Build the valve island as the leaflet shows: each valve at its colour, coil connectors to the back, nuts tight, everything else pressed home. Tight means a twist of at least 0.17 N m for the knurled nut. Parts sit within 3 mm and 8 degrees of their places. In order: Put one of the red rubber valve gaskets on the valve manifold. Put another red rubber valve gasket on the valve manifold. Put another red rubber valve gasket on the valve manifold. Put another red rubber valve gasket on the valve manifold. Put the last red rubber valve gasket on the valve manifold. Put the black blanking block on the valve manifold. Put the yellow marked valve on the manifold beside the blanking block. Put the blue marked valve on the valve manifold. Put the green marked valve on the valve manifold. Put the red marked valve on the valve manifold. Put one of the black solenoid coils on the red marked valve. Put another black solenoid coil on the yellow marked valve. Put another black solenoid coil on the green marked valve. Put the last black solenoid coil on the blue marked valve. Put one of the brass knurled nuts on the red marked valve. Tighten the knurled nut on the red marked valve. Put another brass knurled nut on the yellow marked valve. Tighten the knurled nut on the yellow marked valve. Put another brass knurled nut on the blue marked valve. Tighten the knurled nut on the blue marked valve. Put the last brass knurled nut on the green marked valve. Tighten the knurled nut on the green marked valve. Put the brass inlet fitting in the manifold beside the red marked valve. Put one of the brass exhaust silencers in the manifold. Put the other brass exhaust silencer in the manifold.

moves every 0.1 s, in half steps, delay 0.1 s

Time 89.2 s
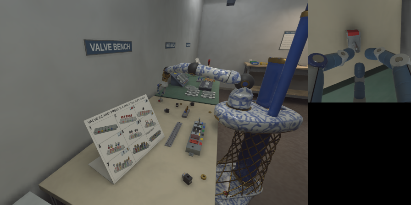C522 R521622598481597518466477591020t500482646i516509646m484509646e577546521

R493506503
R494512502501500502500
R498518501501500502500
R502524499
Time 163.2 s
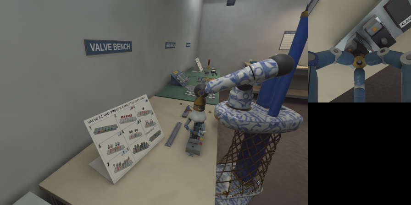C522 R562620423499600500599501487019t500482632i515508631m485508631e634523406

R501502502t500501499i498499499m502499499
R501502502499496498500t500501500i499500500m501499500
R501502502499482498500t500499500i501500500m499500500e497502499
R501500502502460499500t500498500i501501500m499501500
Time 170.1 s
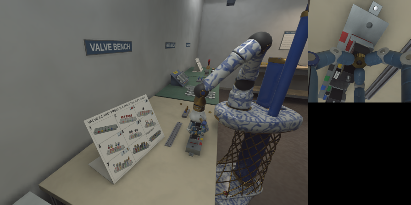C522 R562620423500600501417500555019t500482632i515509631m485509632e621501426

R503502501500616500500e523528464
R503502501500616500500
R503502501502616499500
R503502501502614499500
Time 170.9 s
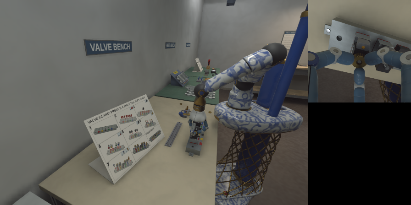C522 R562620423499600500567500574019t500482632i515508632m485508632e630513412

R501502502500616500500i494499497e515536473
R501504502502608499500i494499496m503496498
R502504499502568499500t500503498i494498496
Rt500504498i493498496m504495497
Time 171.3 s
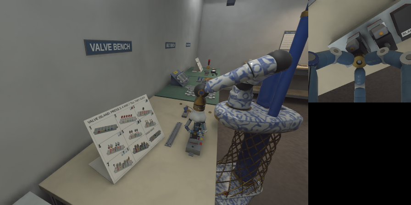C522 R562620423499600501600501500020t500482632i515508631m485509632e633520407

Ri492499496
hold
R501502502t500503499i494499497m503496499
Rt500501499i498500499m501499499
Rt500499500i501500500m499500500
Rt500498500i501501500m499501500
Rt500497500i502501500m498501500
R500500500t500497500i503502500m497502500
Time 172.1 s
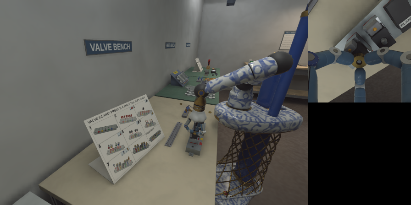C522 R562620423499600501599501489020t500481632i516508631m485509631e633521407

hold
Rm498501500
R501500502500498500500t500499501i501502501m498501501
R501500502500484500500
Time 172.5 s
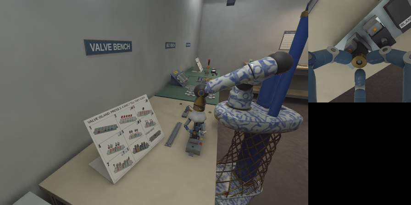C522 R562620423499600501599501489026t500478632i519509631m482511631e633521407

R500500500500464500500
R500498500500438500500i501501501
R500498500500418500500e490480514
R500500500500410500500
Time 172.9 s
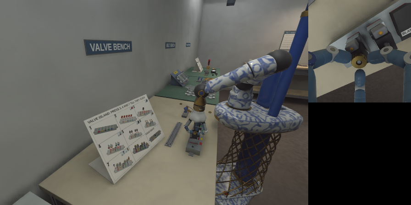C522 R562620423499600501599500516029t500477633i519511632m481512632e632518408

R500500500499408498500
R498500501500408500500e486476520
R500500500500414500500
R502500499500446500500
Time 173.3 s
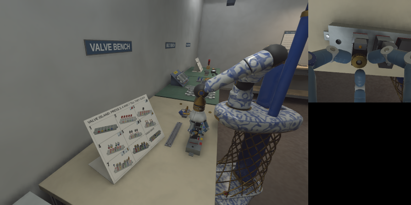C522 R562620423500600501567500574029t500477633i520511633m481512632e630513412

hold
hold
hold
Rt500505500i496497500m504497501
hold
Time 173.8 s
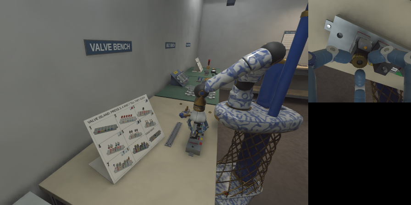C522 R563620423500600501547499588029t500477633i520511633m481512632e629511414

Rt500505500i495497500m504497500
Rt500499500i495498500m505497500
Rt500503497i494497496m506496496
Rt500513491i483490486m517490486
Rt500519486i476486477m523487477
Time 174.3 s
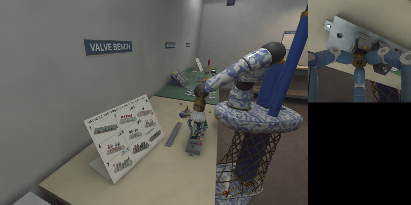C522 R563620423500600501548499588020t500481632i515509633m486508633e629511414

Rt500517489i479487481m521488481
R500502500500508500500
R500504500500522500500t500516489m520488482
R501506502500536500500t500517489m521487481
R502506499500546500500t500518487i476486477m522486478e507520485
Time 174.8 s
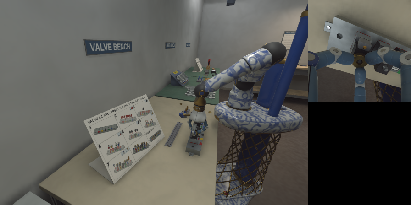C522 R563620423499600501554500584019t500482632i516509633m487509632e629512414

R502508499500552500500t500519487i474486477m522485478
R500508500500554500500t500519486i473487476m521484478
R500508500499552498500i471488475m520482478
R500508500499544498500t500520486i471488474m520482477
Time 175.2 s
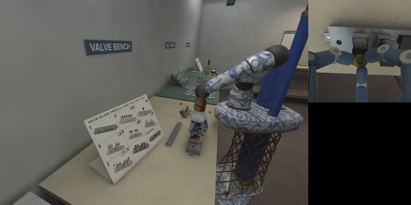C522 R563620422499600501580501560019t500482632i518506632m489511632e631515411

R500508500499532498500
hold
Ri470489474m520481477
hold
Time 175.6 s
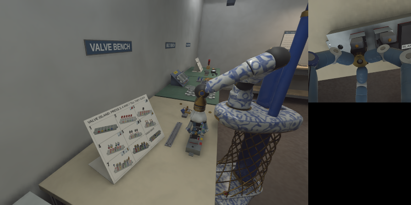C522 R563620422499600500591501541019t500482632i518506632m489511632e632516410

hold
Rt500511494i483493489m512490490
Rt500500499i499500500m501500500
Rt500499500i501500500m499500500
Rt500498500i501501500m498501500
R501506502t500497500i502501500m497501500
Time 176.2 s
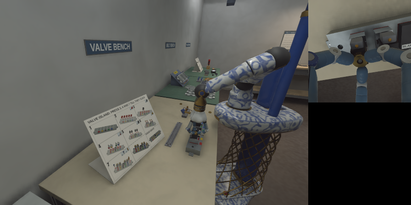C522 R563620422499600500591500541020t500481631i519506632m489511632e632516410

Rt500497500i502502500m497502500
Rt500495500i503502500m496502500
Rm497502500
Rt500499501i500502501m495501501
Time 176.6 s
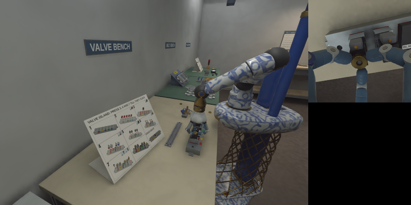C522 R563621422500600500591500541027t500478631i521508632m486513632e631516410

Ri499502500m496500501
Ri498502500m496499501
Ri499502500
R500496500
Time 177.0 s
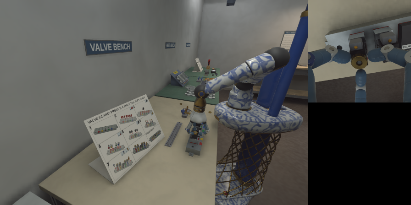C522 R563621422500600500591500540031t500476632i521510633m481513633e631516410

R500492500m499499500
R499482503
R497468510501498502500e510490505
R486462531501492502500
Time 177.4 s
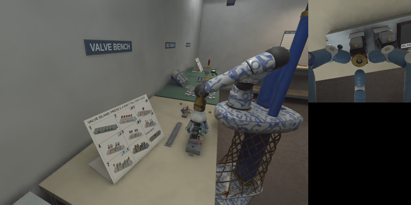C522 R563619423500600500591500540031t500477632i521511633m480512633e632515410

R468464563501484504500
R452472593502476506500
R444482607503468507500
R439492609505462509500
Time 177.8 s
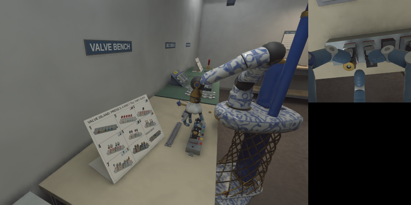C522 R556612435497600501586503550031t500477632i521511633m480512633e627510415

R433498607505456509500e426494543
R430504603505452509500
R426510603508450510500
R422514600510448509500
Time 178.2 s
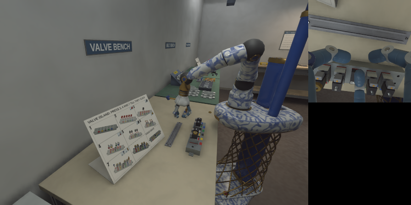C522 R542611458491600502566505575031t500477632i521511633m480512633e611508426

R418518595510446509500
R415524592509446507500e422528564
R414528588509446507500e422540564
R412534583508448505500
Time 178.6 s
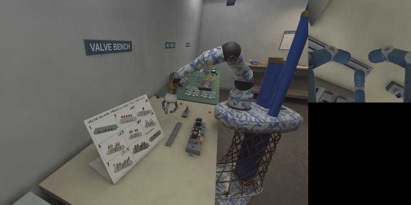C522 R525615479485599504532501595031t500477632i521511633m480512633e593512439

R408538578510450505500
R404542575510452503500
R403544571508456503500
R405546566506462504500
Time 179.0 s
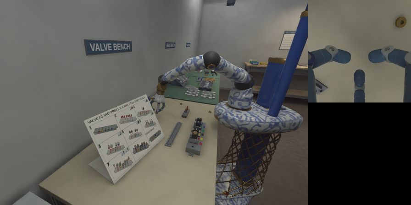C522 R505623496483598505494494600031t500477632i521511633m480512633e577525455

R407546559506468504500
R422542547503476503500
R440536533503484503500
R461522517501492504500
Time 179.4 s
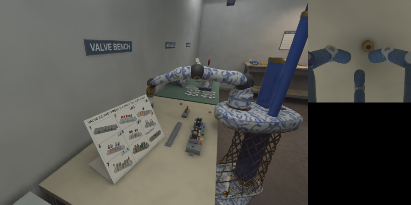C522 R486633509482598505471490595031t500477632i521511633m480512633e567544473

R482510505
hold
hold
hold
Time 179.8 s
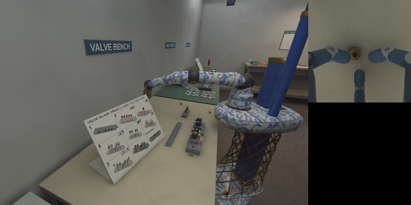C522 R481636511481598505468489594031t500477632i521511633m480512633e566551480

hold
hold
R499500496
hold
hold
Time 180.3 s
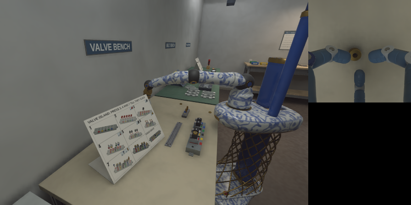C522 R481636511481598504468489594031t500477632i521511633m480512633e566551479

hold
R499500503t500505501i495498500m505497500
R497504503t500511501i490495500m510494500
R499506503t500511500i489494500m511494500
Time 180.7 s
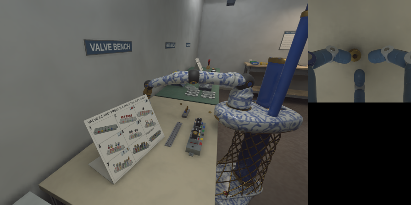C522 R481636511481598504468489594027t500479633i519511633m481511633e566552479

R500508500t500501498i497498498m504498498
R500510500t500509493i487492490m513493490
R500512500t500503500i497498500m502499500
R500514500t500502502i498499502
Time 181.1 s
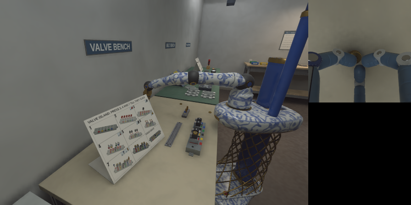C522 R481639511481598504468489594003t500489629i508504629m493504629e565553480

R500514500t500497503i501501503m499502503
R501512502t500507495i489494492m511494492
R501510502t500501501i500501501m500500501
R500506500t500504498i495498497m505497497
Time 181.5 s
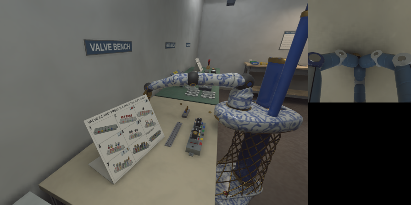C522 R481641511481598504468489594000t500491631i507503631m493504631e565555481

R502504499t500499502i502502502m498501502
R512502498m498501501
R524502495
R536502493m497501502
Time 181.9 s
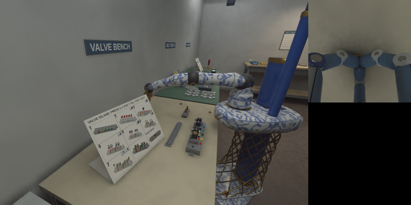C522 R482642511480598504468489594002t500491631i508504632m493504632e565554480

R544502492t500498502m497501502e506460459
R544502492
R538502492
R522498496t500497502m497501502
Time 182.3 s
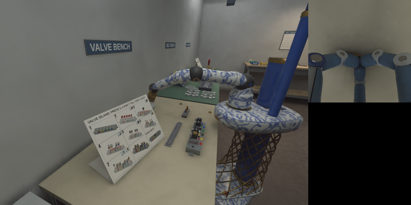C522 R491642510480598505468489594003t500491632i509505633m492505632e567545472

R507492497
Rt500498502m497501502
R500496500t500500501m500501500
Rt500501499m501500499
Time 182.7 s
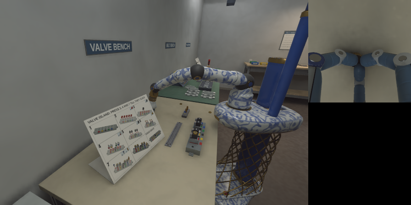C522 R493641509481598505468489594006t500489634i509505633m490506633e568542470

hold
Rt500501499m501499499
hold
R501500502
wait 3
R500482500501492497500t500495500i505503500m496503500
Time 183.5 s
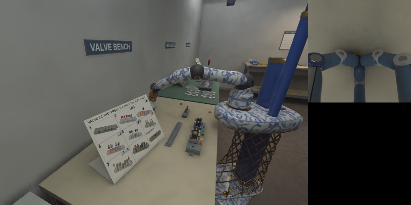C522 R493641509481598505468489594005t500490633i509505633m491505633e568542470

R500468500503480497500t500489500i510506500m491505500
R501476502509448495500t500486500i513508500m487507500
R502490499514416491500t500489500
R500496500515400488500
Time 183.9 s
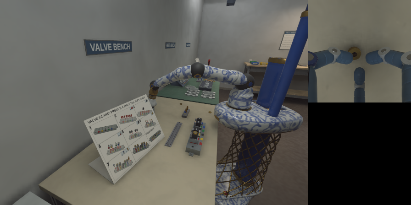C522 R493636510483598504443487581027t500478633i518511633m482510632e568540471

R503498501515398488500e494508519
R502500499511398489500
R502500499510398488500
R500498500508396488500
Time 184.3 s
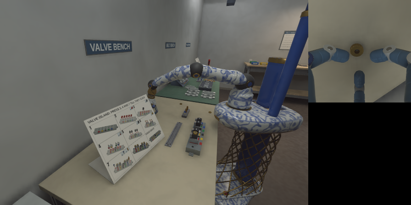C522 R493636509489599503402489517036t500474633i522513633m478512633e568540476

R502500499507396489500
R502500499505396490500
R503500501503396490500
R503502501501396491500e497518520
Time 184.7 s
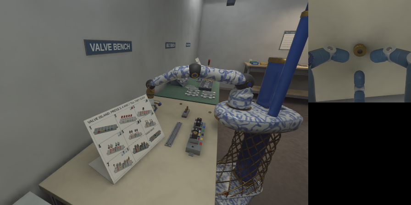C522 R494636509496600501418498443036t500474633i522513633m477513633e567542482

R502504499501404491500
R501502497500438496500
R500500500
hold
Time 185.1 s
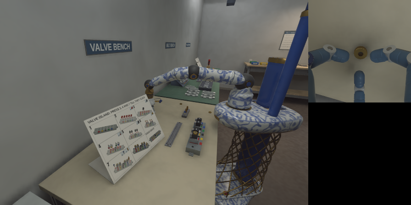C522 R494637509500600500461501408036t500474633i522513633m477513633e567545485

hold
R500508500
R499516498
R499524498
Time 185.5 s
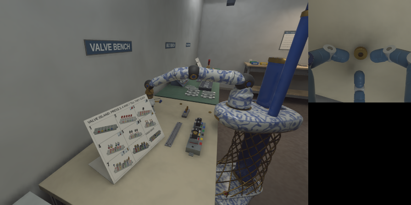C522 R494638509500600500461501408036t500474633i522513633m477513633e566546486

R500524500
R500522500
R500516500
R500508500
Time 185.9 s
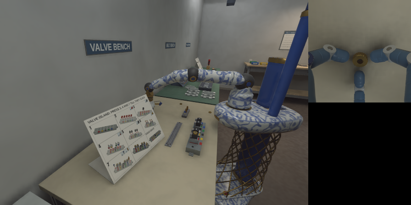C522 R494643508500600500461501408036t500474633i522513633m477513633e566549486

hold
hold
R500500500t500504500i497498500m503499500
Rt500507500i495497500m505498500
hold
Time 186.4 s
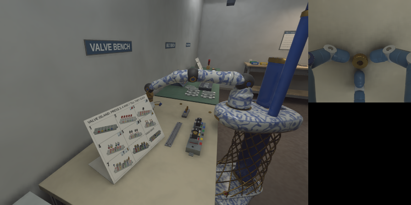C522 R494644508500600500461501408033t500476633i521512633m478512633e566550486

Ri495497500m504498500
Rt500503500i495497500m504497500
Rt500503500m504497500
Rt500499499i498499499m501499499
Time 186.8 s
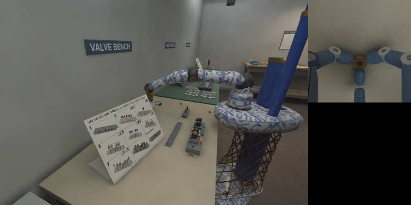C522 R494644508500600500461501408021t500482633i516509633m484509633e566550486

Rt500501497i496498496m503498497
R500498500t500502497i495497495m504498496
R500480500500496500500t500504498i495497497m505498497
R502458499500492500500i497498499m504498499
R508430493500482500500m504498499
R517410483499472498500i496497498
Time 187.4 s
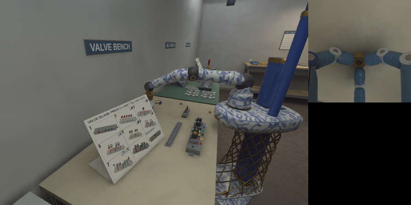C522 R494639508500600500463500407019t500482632i514508632m485509631e566547486

R532398466499458498500
R545402451502446499500t500504498i495497497m505497497
R561418436502438499500m506496496e550390451
R572438424499430498500i494496496e559400452
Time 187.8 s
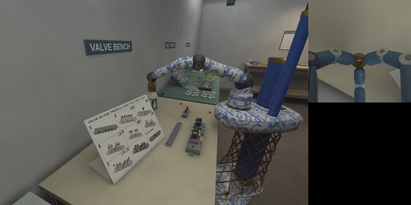C522 R500620502500600501492501400019t500482632i514508632m485509632e572525480

R580464416499426498500
R584484412501422497500
R587494409501418497500
R587500409501416497500
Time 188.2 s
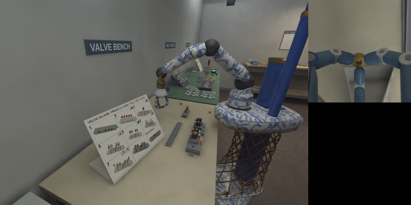C522 R517611485499600501544501410019t500482632i514508632m485508632e585506471

R588502411500418496500
R586502410499420496500
R586504410499422498500
R586506412499428498500
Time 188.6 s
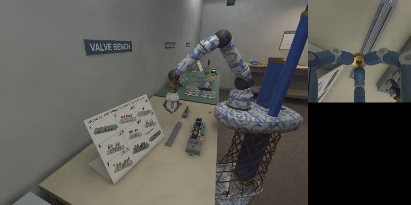C522 R536611466500600501588500452019t500482632i514508632m485508632e597495468

R586508412499434498500
R584508412499438498500e530482495
R581510416499448498500e523486493
R572512426499460498500e517492483
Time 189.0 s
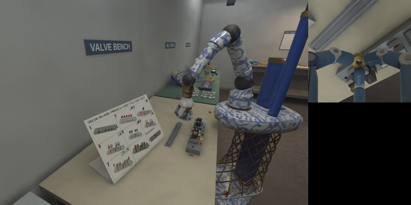C522 R554613447500600501600500501019t500482632i514508632m485508632e606489465

R555516443499474498500i496497497m505496496e509498479
R537518462499484498500t500503498i497497498m504497497
R518512480
hold
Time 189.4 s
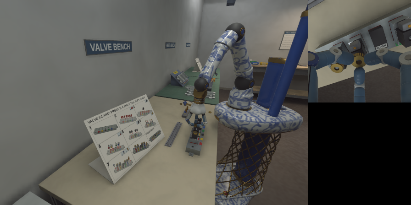C522 R567616435501600501597499523019t500482632i514508632m485508632e608489461

hold
hold
hold
R502502499
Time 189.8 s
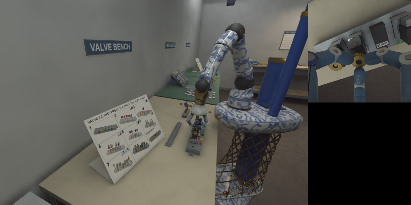C522 R568617434501600501597499524019t500482632i514508632m485508632e608489461

R503504501
R501506502
R501508502
R500508500
